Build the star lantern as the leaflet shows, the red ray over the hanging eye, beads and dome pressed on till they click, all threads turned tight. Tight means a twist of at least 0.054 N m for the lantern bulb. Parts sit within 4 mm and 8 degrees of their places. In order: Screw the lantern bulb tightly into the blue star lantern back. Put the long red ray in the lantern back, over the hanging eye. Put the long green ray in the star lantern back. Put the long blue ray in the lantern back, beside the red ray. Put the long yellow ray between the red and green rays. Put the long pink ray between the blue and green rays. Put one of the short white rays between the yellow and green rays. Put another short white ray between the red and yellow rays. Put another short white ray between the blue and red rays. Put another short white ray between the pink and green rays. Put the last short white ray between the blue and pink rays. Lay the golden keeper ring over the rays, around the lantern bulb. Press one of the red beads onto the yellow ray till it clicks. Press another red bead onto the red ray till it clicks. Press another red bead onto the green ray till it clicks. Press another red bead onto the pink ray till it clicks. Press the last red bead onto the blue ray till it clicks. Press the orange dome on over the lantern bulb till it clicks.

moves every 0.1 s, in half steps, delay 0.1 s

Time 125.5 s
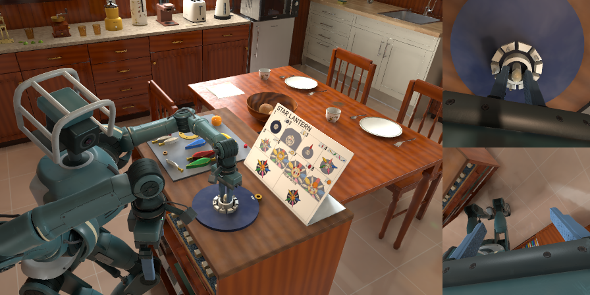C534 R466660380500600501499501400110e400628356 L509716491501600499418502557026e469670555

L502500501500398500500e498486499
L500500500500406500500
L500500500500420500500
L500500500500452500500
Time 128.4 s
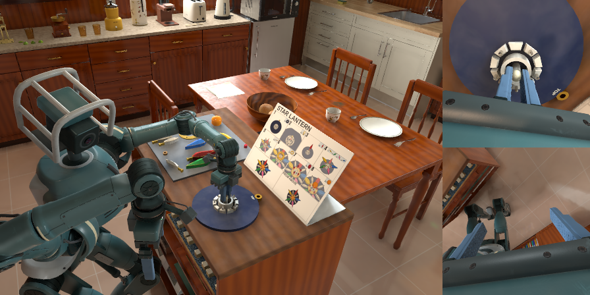C534 R466660380500600501499501400110e400628356 L509716492501600499585500553015e470674555

L501504498500604500500
L501504498500604500500e500502500
L501504496498604499500
L501504498498606499500
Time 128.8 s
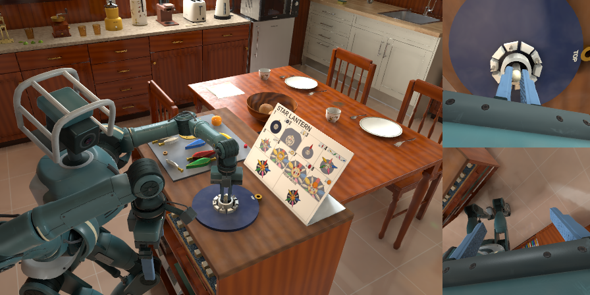C534 R466660380500600501499501400110e400628356 L510716492501600499597499476015e470674555

L499504498500604500500
L499504498500604500500
L499504498500604500500
L499504498500604500500
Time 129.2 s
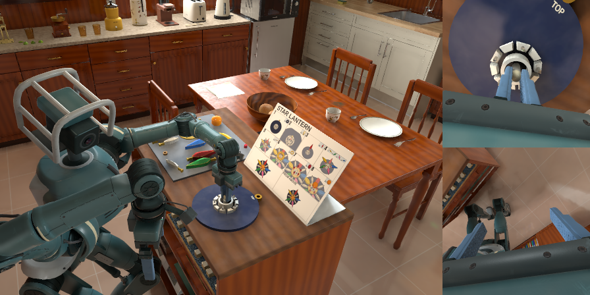C534 R466660380500600501499501400110e400628356 L510716492501600499551499414015e470675555

L499504498500604500500
L499504498500606500500
L499504498500606500500
L499504498500602500500
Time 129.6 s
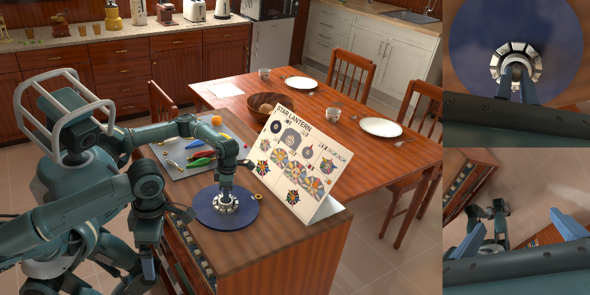C534 R466660380500600501499501400110e400628356 L510716492501600499473499404015e470676555

L498504499500594500500
L498504499500582500500
L498504499500548500500
L500504500500516500500
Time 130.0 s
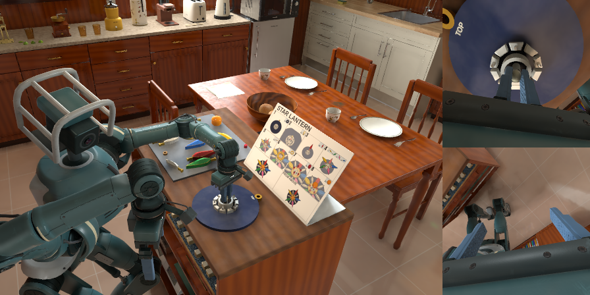C534 R466660380500600501499501400110e400628356 L510716491501600499425500434015e470677555

hold
hold
L500504500500500500511
hold
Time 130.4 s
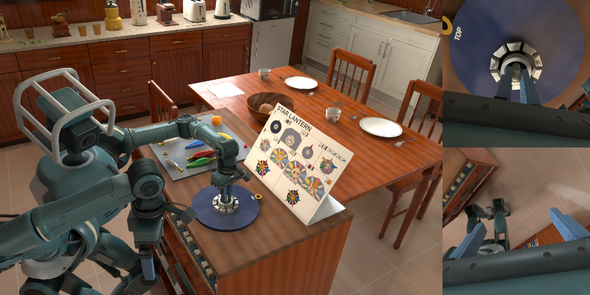C534 R466660380500600501499501400110e400628356 L510716491501600499424500435015e470677554

hold
hold
hold
hold
L500500500500464500500e500494500
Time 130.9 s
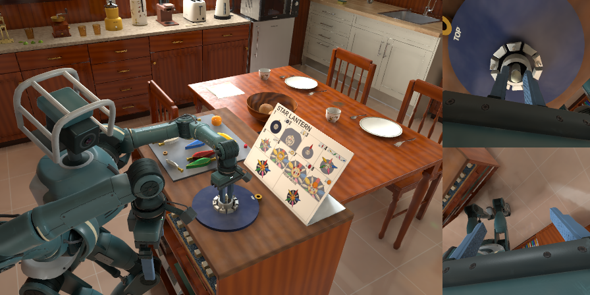C534 R466660380500600501499501400110e400628356 L510717491501600499424500435026e470677555

L500498500500430500500
L499498502500412500500
L499500502499404502500
L500498500499402502500
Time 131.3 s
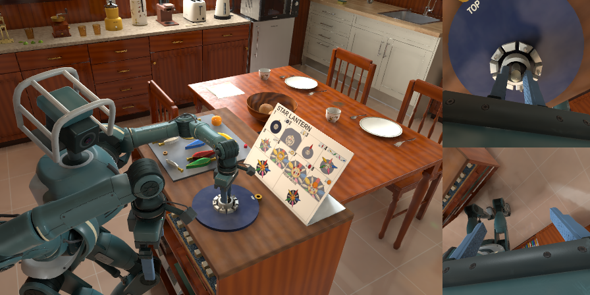C534 R466660380500600501499501400110e400628355 L510717492501600499477499403026e470676555

L500498500500400500500
L500498500500400500500e497490503
L499498502500402500500
L500498500498410499500
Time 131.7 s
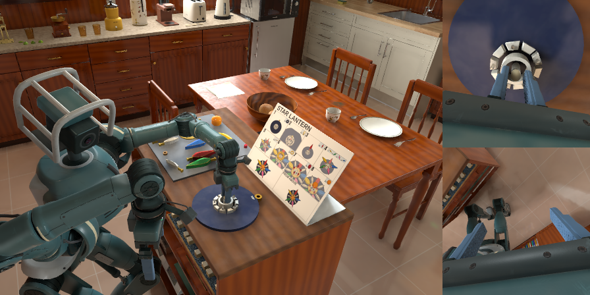C534 R466660380500600501499501400110e400628356 L510716492500600499551499414026e470675555

L498500499498422499500
L498500499500454500500
L500500500500484500500
L500500500500498500500
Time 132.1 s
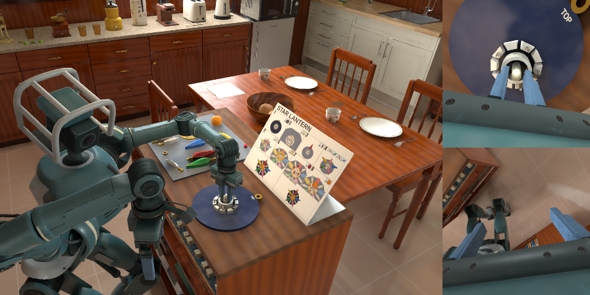C534 R466660380500600501499501400110e400628356 L509716492501600499579499439026e470674555

hold
L500500500500502500475
L500500500500500500500
hold
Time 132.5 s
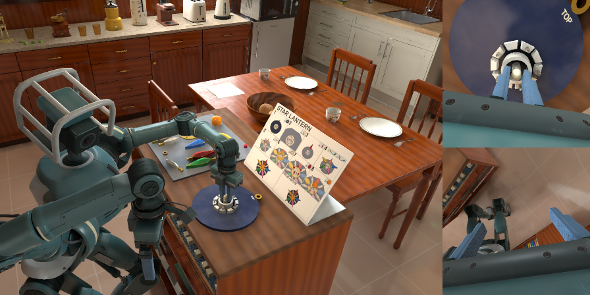C534 R466660380500600501499501400110e400628356 L509716492501600499579499439016e470674555

hold
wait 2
L500500500500534500500
L500500500500570500500
L500502500500586500500
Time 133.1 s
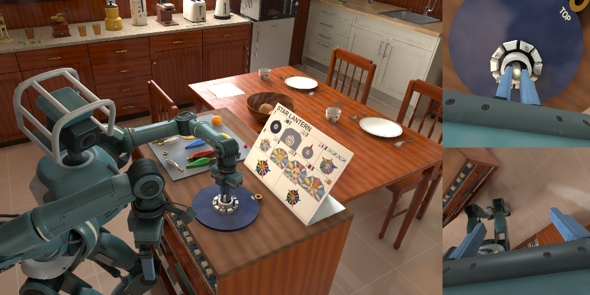C534 R466660380500600501499501400110e400628356 L509716492501600499566499425015e470675555

L500502500500594500500
L502502501500598500500
L502502499501598498500
L501504498501598498500
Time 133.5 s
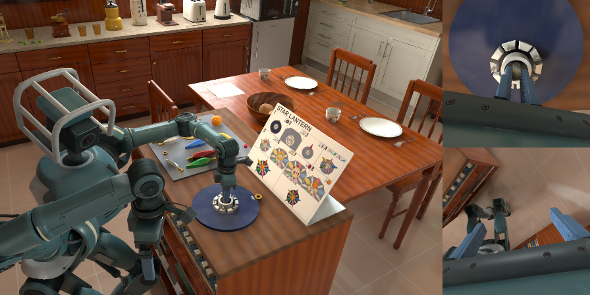C534 R466660380500600501499501400110e400628356 L509716492500600499500499400015e470676555

L501504498500598500500
L501504498500592500500
L501504498500578500500
L500504500500548500500
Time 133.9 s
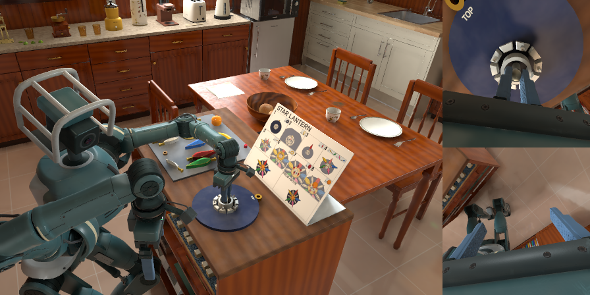C534 R466660380500600501499501400110e400628356 L510716491501600499436500423015e470677555

hold
hold
hold
L500502500500500500511
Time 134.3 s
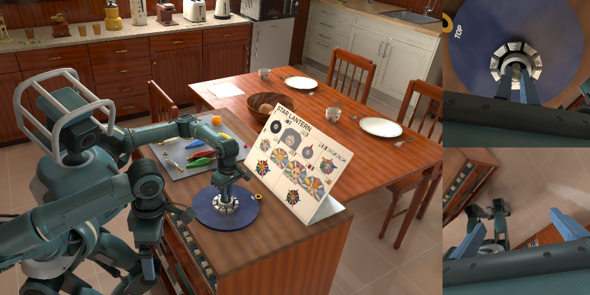C534 R466660380500600501499501400110e400628356 L510716491501600499426500433015e470677555

hold
hold
hold
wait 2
L500490500500500500517
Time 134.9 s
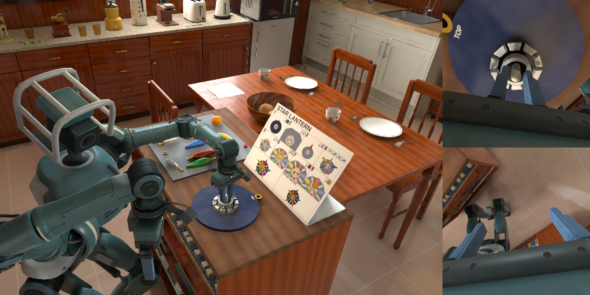C534 R466660380500600501499501400110e400628356 L510717491501600499426500433026e470677555

L500480500
L499470504
L497468510500496500500
L493476527500486500500
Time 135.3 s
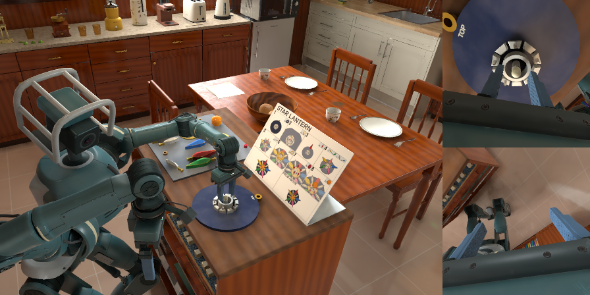C534 R466660380500600501499501400110e400628356 L509712492501600499426500433043e470674555

L488490544500478500500
L482498566500470500500
L475500582502462501500
L473500592502456501500e453500574
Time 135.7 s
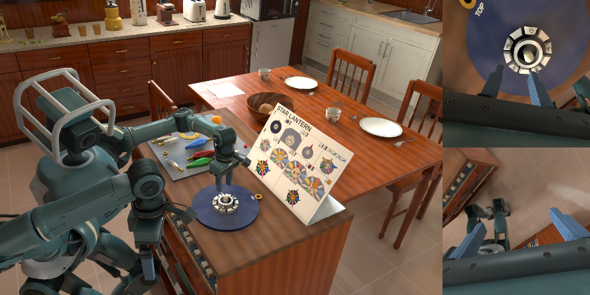C534 R466660380500600501499501400110e400628356 L506709504501600499441500420043e464674567

L472500596500454500500e444498576
L471500598500452500500
L470500600500452500500
L471500598499454502500
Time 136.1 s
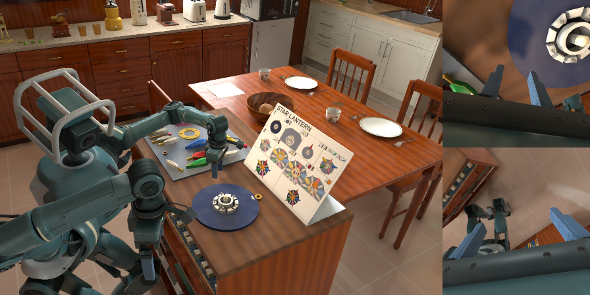C534 R466660380500600501499501400110e400628356 L500709525502600500473500404043e450675583

L471500598501454502500
L473500598502454501500
L473500598500454500500
L472502596500454500500
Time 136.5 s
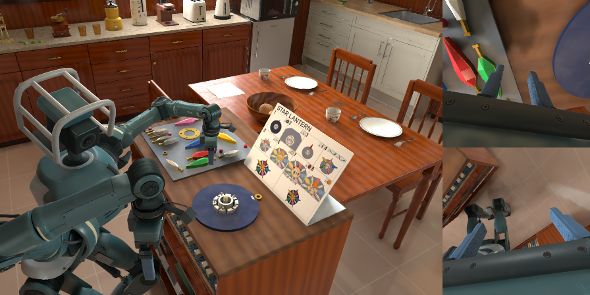C534 R466660380500600501499501400110e400628356 L493709548502600500509500400043e435677594

L473508592500456500500
L476516579500462500500
L482522564499470502500
L488522542501480502500
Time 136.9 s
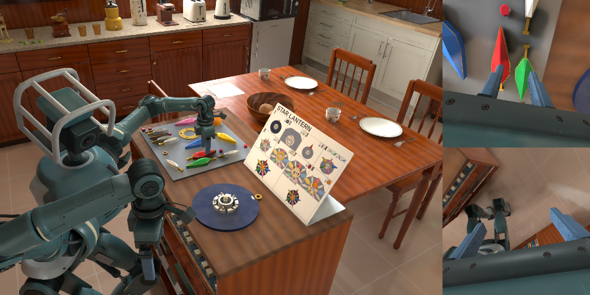C534 R466660380500600501499501400110e400628356 L488712566502600500539499408043e422680599

L494516523502488501500
L497508510
hold
L500500500500500500500
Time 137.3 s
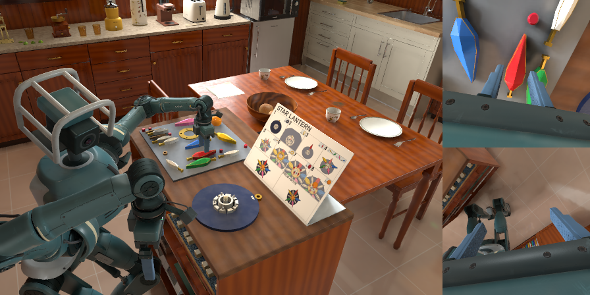C534 R466660380500600501499501400110e400628356 L486715571501600500547500412043e419680600

hold
L500502500
L501514498500498500500
L503526497
L502532499
L501532498
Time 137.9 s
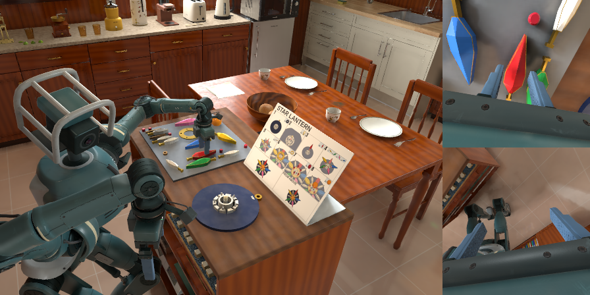C534 R466660380500600501499501400110e400628356 L487719571501600500547500412043e419681600

L500524500
L500514500
L500506500
hold
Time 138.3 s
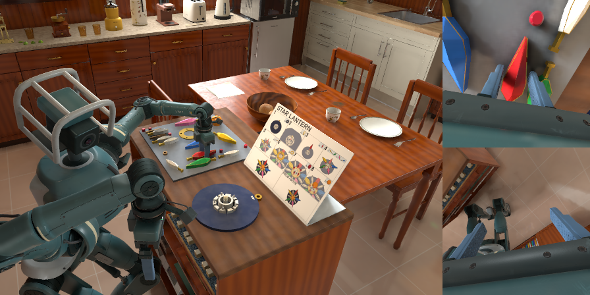C534 R466660380500600501499501400110e400628356 L487723571501600500547500412043e418682600

L500500500
hold
L500500500500500500460
L500500500500500500460
L500500500500500500461
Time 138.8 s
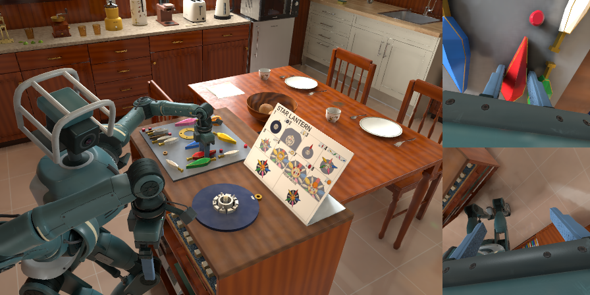C534 R466660380500600501499501400110e400628356 L487723571501600500547500412037e418682600

hold
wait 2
L500488500
L500476500
L502456499
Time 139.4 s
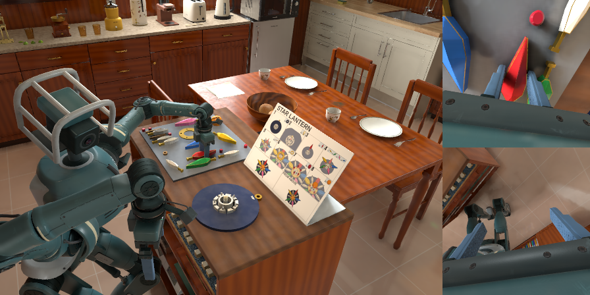C534 R466660380500600501499501400110e400628356 L487722571501600500547500412037e419681600

L506442493e514482494
L514444481
L524456465
L538476446500502500500
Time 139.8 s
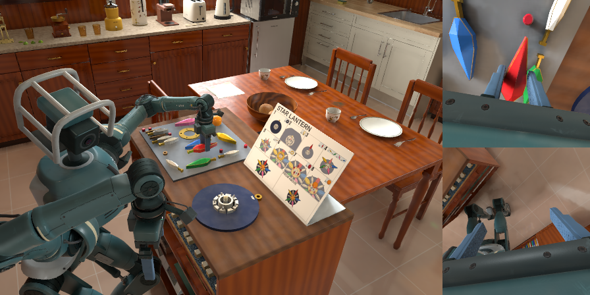C534 R466660380500600501499501400110e400628356 L489710568501600500547500412037e425678598

L550492433501504498500
L555500422500504500500
L559500415500504500500
L561500413
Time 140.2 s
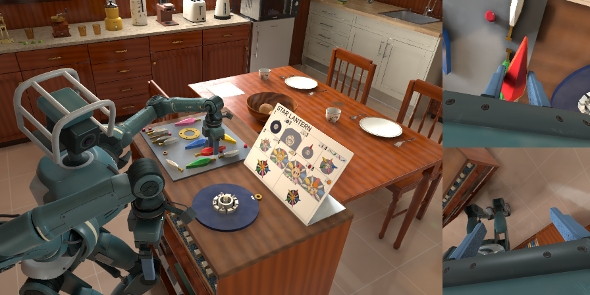C534 R466660380500600501499501400110e400628356 L500708552501600500545500411037e442676589

L561500413500504500500
L561500415498506499500
L561502415499504498500
L559502415501504498500
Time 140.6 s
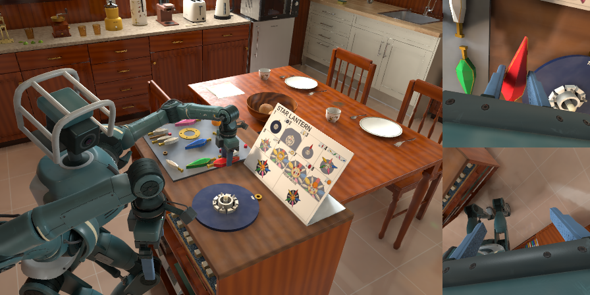C534 R466660380500600501499501400110e400628356 L514708533500600500542500409037e458674575

L559500413501504498500
L561498415501504498500
L560500419
L550506431499504498500
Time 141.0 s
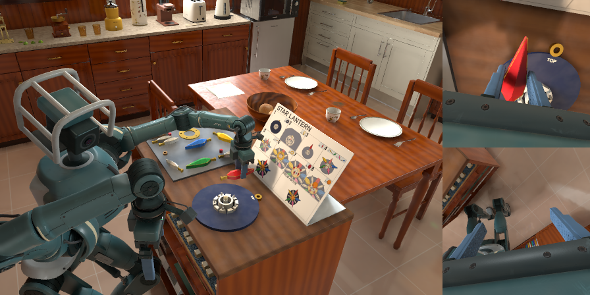C534 R466660380500600501499501400110e400628356 L527708514500600500540500408037e470672554

L540508445
L527510464500502500500
L516508480
L507504491
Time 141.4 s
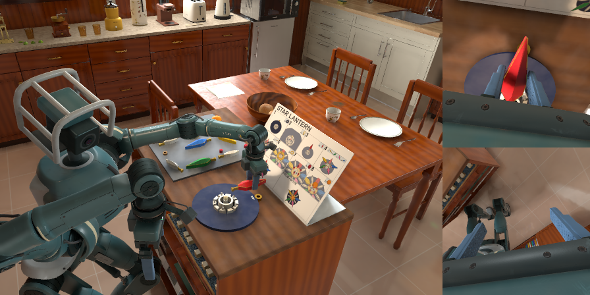C534 R466660380500600501499501400110e400628356 L535710503500600500538500407037e473672542

hold
L500500500
hold
L500502500
L502512501
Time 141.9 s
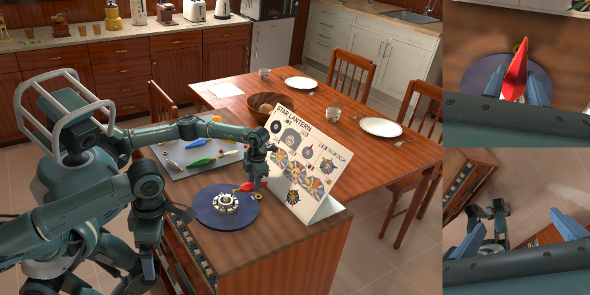C534 R466660380500600501499501400110e400628356 L535711502501600500538500407037e473672542

L502524501
L502534501
L502536501
L500530500
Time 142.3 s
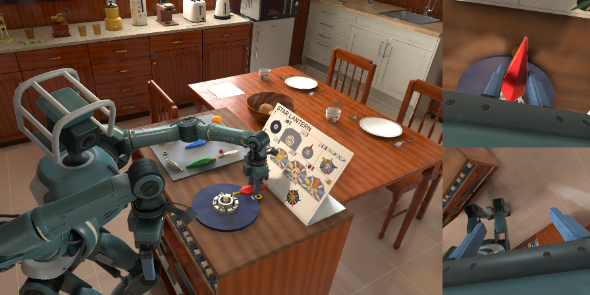C534 R466660380500600501499501400110e400628356 L536716502501600500538500407037e474675543

L498522499
L498518499
L499516502
L500514500
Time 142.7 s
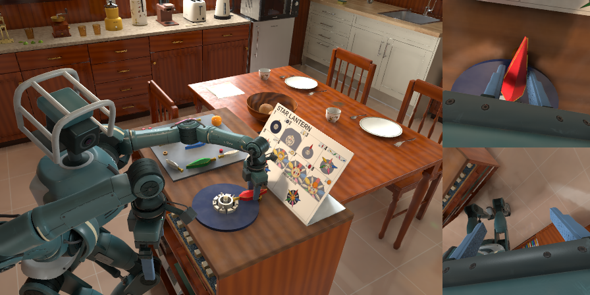C534 R466660380500600501499501400110e400628356 L536721502501600500538500408037e474678544

L500508500
hold
hold
L500502500500502500515
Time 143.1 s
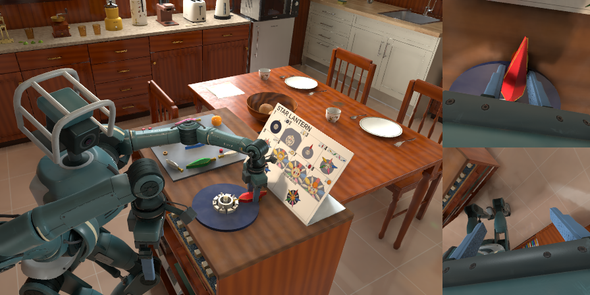C534 R466660380500600501499501400110e400628356 L536723502501600500538500407037e474678544

hold
hold
hold
hold
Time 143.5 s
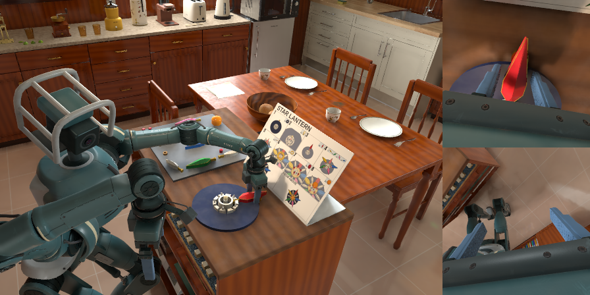C534 R466660380500600501499501400110e400628356 L536723502501600500537500407052e474678544

hold
L500488500
L500474500
L499456502501498498500
L494446507
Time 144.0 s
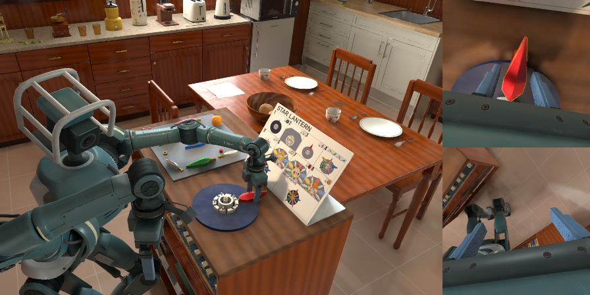C534 R466660380500600501499501400110e400628356 L536719502501600500537500407052e473676544

L482450520500498500500
L470464535
L455482552500496500500
L441496565500494500500
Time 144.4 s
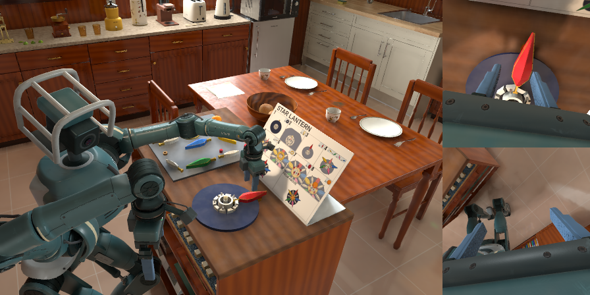C534 R466660380500600501499501400110e400628356 L531709508502600500539499408052e470672554

L434500573499494502500
L431500578499494502500e445504593
L428502580499494502500
L428502580499494502500
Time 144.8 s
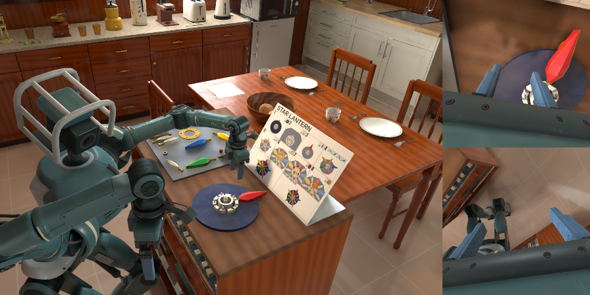C534 R466660380500600501499501400110e400628356 L516709524502600500543499410052e458674574

L429502578499494502500
L431500578499492502500
L431502578499492502500
L432508575501494502500
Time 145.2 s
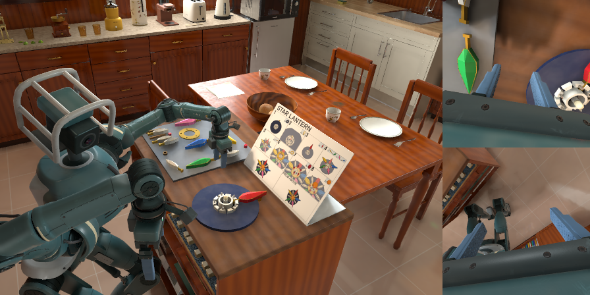C534 R466660380500600501499501400110e400628356 L500709542502600500548499412052e441677590

L441516565501496502500
L455524552499496502500
L470522533
L483516518
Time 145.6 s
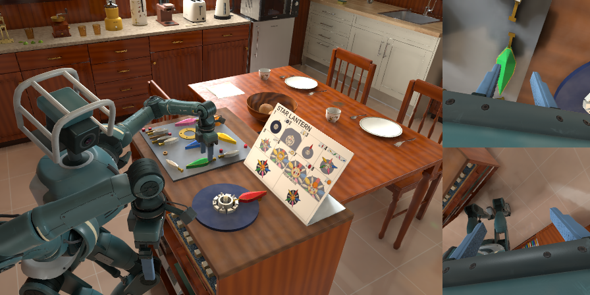C534 R466660380500600501499501400110e400628356 L488713555501600500551499414052e428679597

L493508509
hold
hold
hold
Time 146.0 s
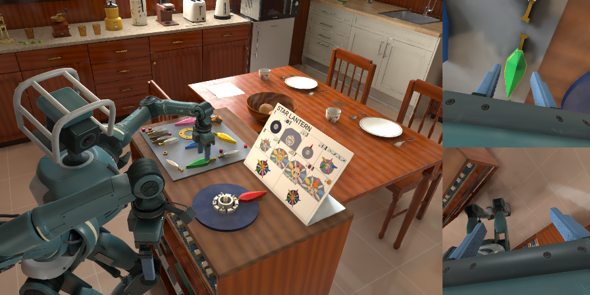C534 R466660380500600501499501400110e400628356 L487715556501600500551499414052e426680598

L500514500
L500528500
L499534502
L500532500
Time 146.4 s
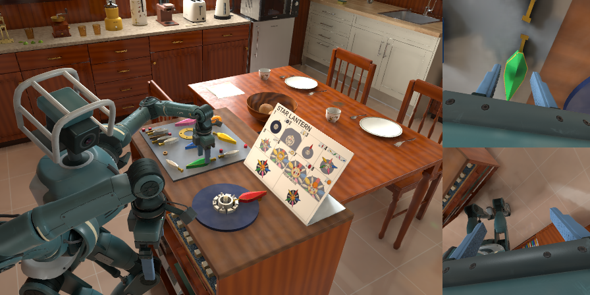C534 R466660380500600501499501400110e400628356 L487720556501600500551499414052e426681598

L500524500
L500514500
hold
hold
